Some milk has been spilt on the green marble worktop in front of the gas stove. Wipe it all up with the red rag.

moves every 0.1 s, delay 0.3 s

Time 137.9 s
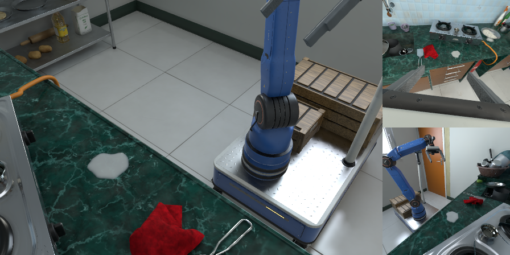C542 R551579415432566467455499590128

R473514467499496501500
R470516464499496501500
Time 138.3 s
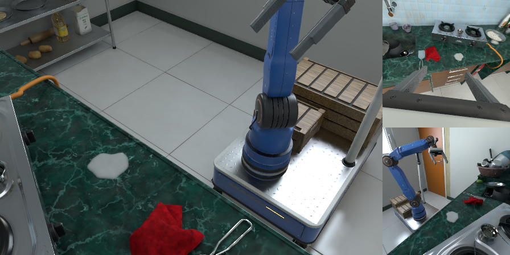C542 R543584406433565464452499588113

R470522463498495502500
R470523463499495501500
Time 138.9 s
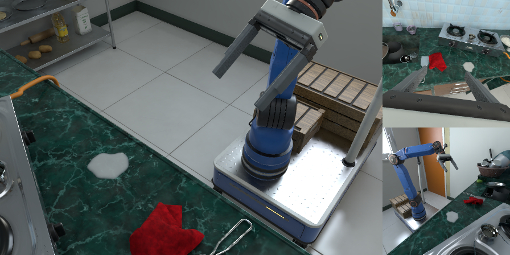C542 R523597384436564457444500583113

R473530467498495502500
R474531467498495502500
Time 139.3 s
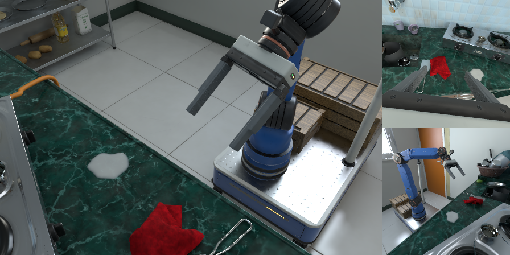C542 R510611368439563452438500579113

R478532472499496501500
R480530476499496501500
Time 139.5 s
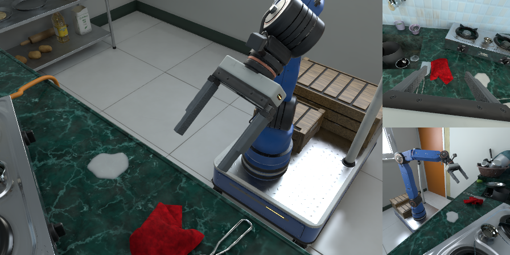C542 R504618361440562450436500577113

R484525480499497501500
R488519485499498501500
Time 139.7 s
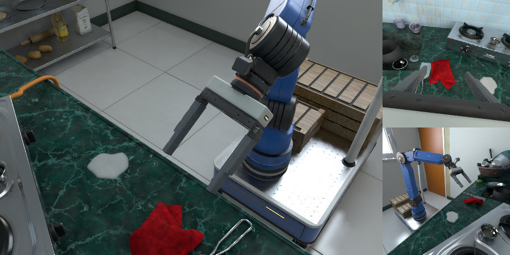C542 R500624356441562448434500575113

R494511491
R498503497500499500500
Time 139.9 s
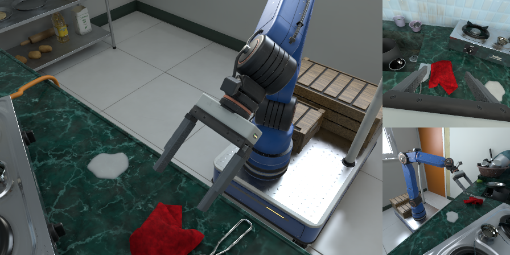C542 R495632351442561446432500573113

hold
hold
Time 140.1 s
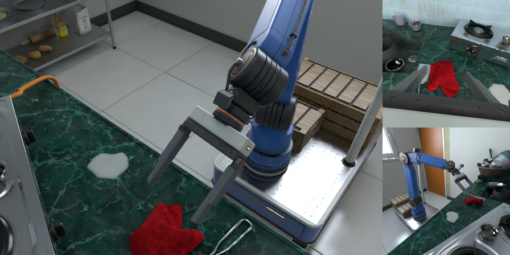C542 R494635348442561445431500573113

hold
hold
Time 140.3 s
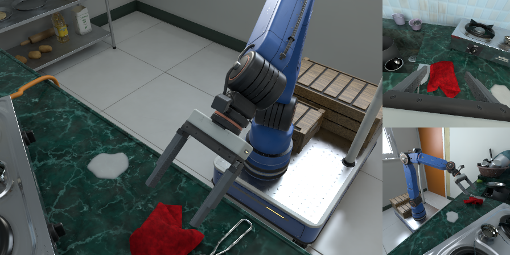C542 R493635348443561445431500572113

hold
R501497501
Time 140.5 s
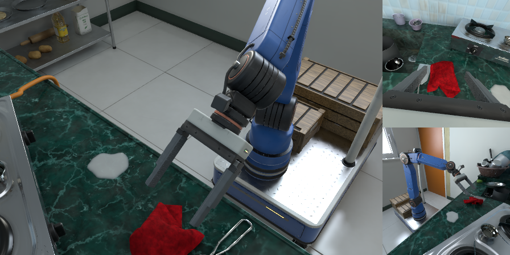C542 R493635348443561445431500572113

R501496501
hold
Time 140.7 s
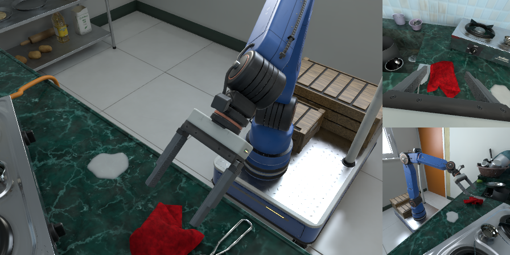C542 R493635348443561445431500572113

hold
hold
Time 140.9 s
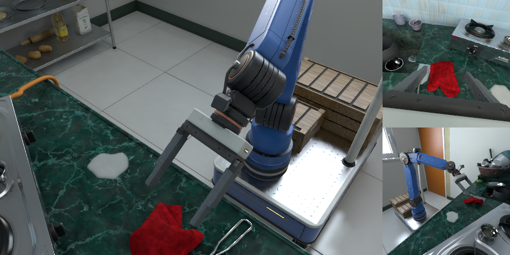C542 R493635348443561445431500572113

R498507495
R494517489
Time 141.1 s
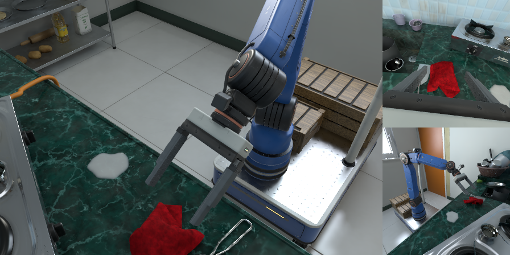C542 R493634348443561445431500572113

R489527483
R487528482
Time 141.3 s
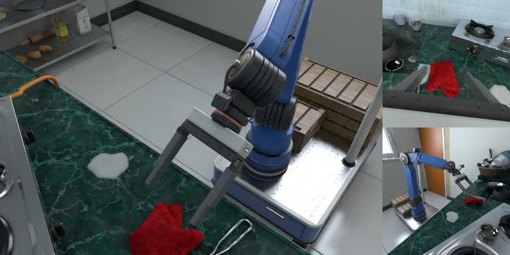C542 R493635348443561445431500572113

R487528484
R490524487
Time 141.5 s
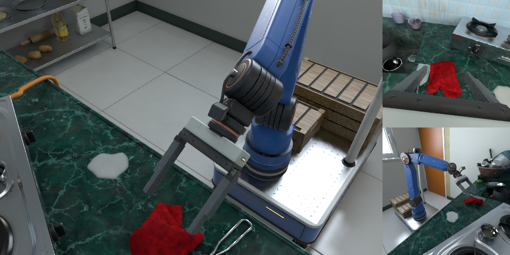C542 R492639345443561445431500572113

R493518491
R495513494
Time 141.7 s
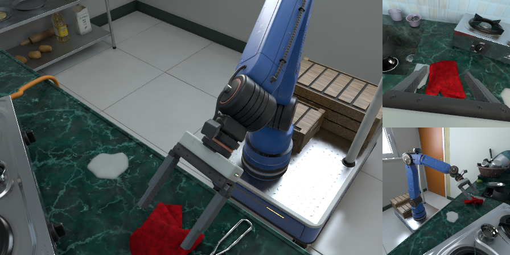C542 R488647341443561445431500572113

R497505497
hold
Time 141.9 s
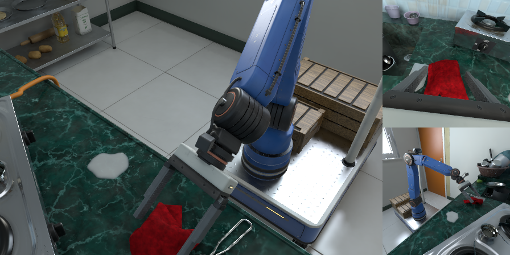C542 R486652339443561445431500572113

hold
R501498501500500500460
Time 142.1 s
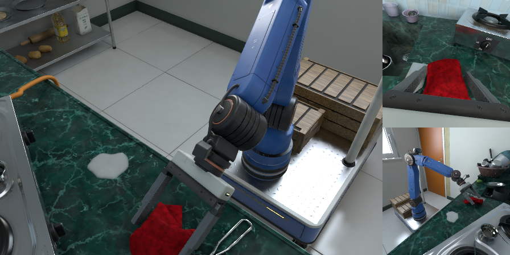C542 R485654338443561445431500572113

R501498501500500500460
R501498501500500500460
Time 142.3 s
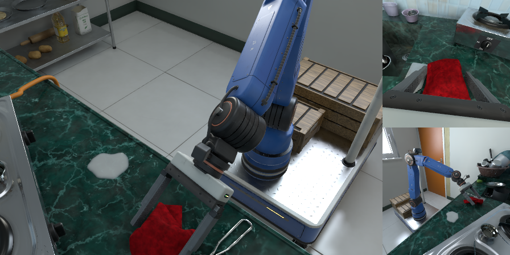C542 R485654338443561445431500572113

hold
hold
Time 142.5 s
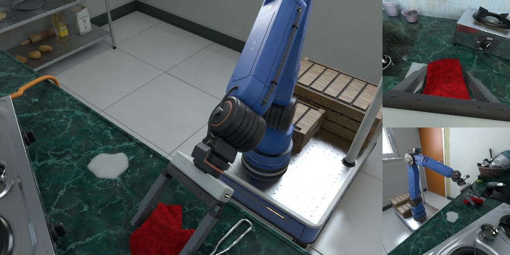C542 R485654338443561445431500572113

R501498500500500500490
R501498500500500500490
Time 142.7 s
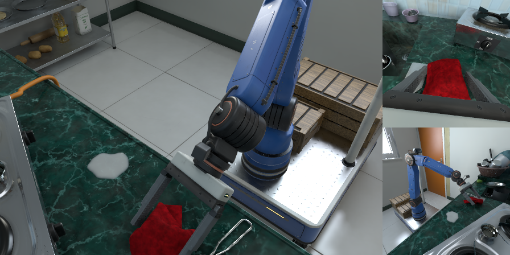C542 R485654338443561445431500572086

R501498500500500501490
R501498501500500501490
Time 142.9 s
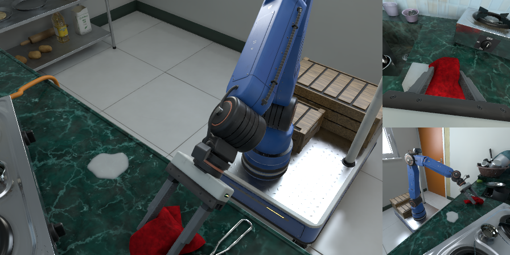C542 R485654338443561445431500572073

R501498501500500500490
R500498501499500500490
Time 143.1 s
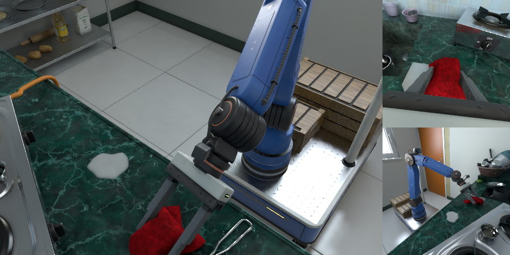C542 R485654338443561445431500572076

R500498500500500500490
R501498500500500500490
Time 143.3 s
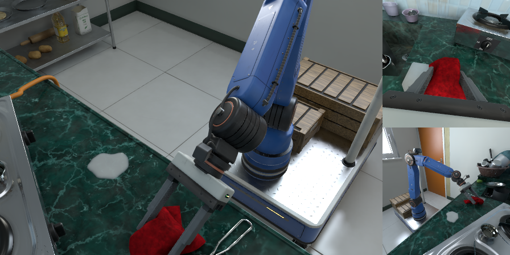C542 R485654338442561445431499572064

R501498500500500500490
R501498501500500500490
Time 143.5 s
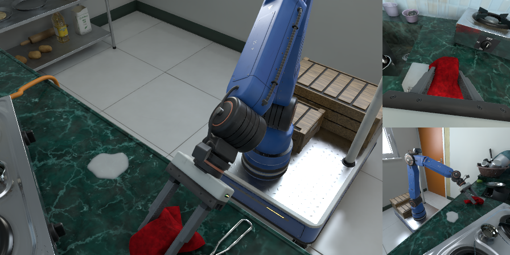C542 R485654338442560445431500572057

R501498501500500500490
R501498500500500500490
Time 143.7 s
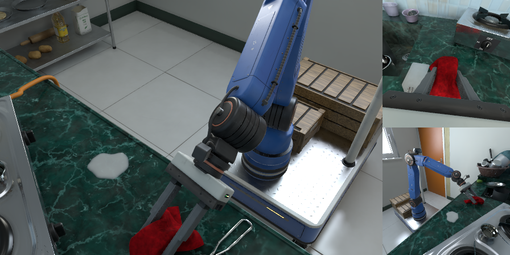C542 R485654338442561445431500572047

R500498500500500500490
R500498500500500500490
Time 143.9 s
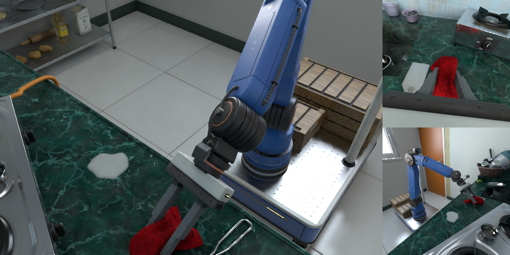C542 R485654338443561445431500572037

R501498501500500500490
R501498501500500500490
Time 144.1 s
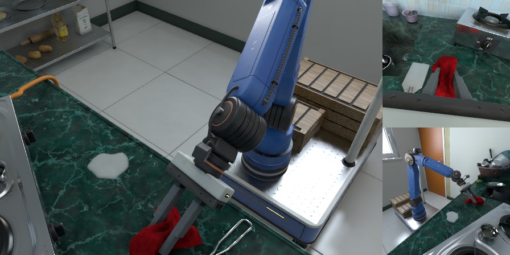C542 R485654338443561445431500572027

R501498501500500500491
R501498500500500500491
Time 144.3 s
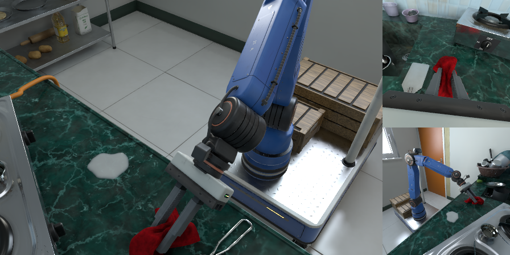C542 R485654338443561445431500572018

R501498500500500500494
R500498500500500500494
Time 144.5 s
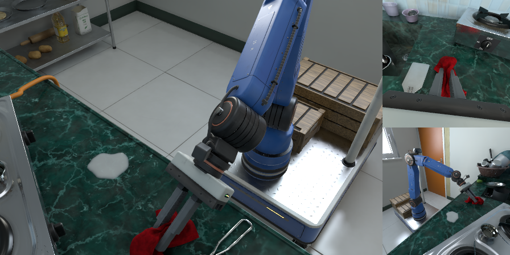C542 R485654338443561445431500572012

R500498501500500501495
R501498501500500501495
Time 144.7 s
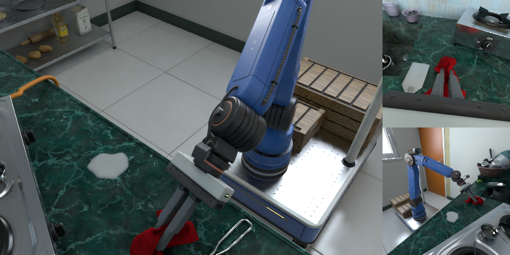C542 R485654338443561445431500572010

R501498501500500500495
hold
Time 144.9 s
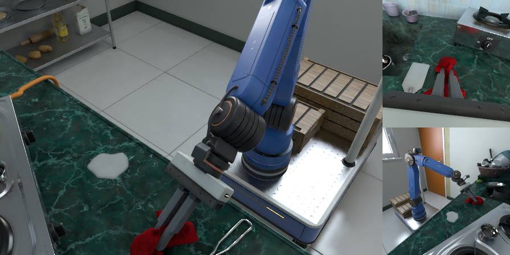C542 R485654338443561445431500572010

hold
hold
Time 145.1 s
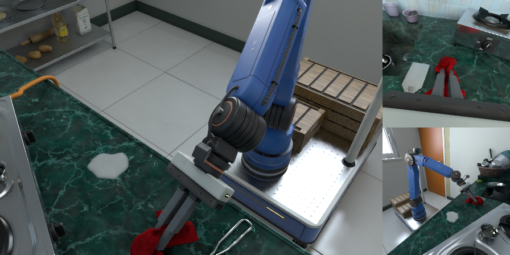C542 R485654338443561445430500572010

R498488504500502500500
R495478509500504500500
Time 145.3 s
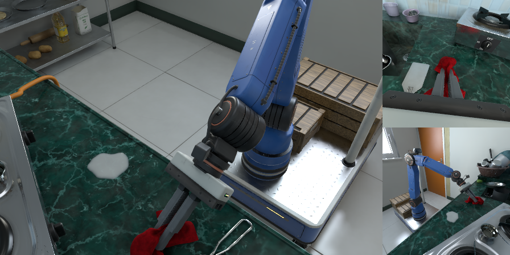C542 R485654338443561445430500572010

R490469518500507500500
R485467526500508501500
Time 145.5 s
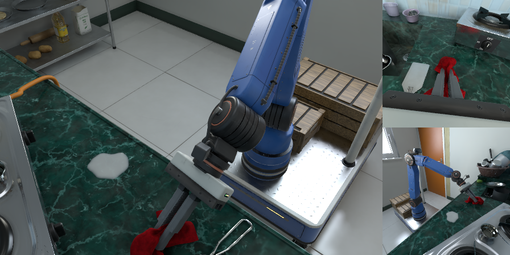C542 R485653338443561445431500572010

R478472538501510501500
R473481546501511500500
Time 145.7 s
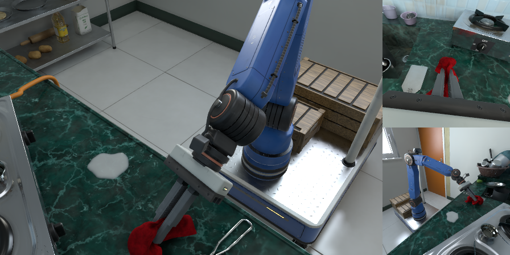C542 R483647341441561447434501575010

R471492550500511500500
R470503551500511500500
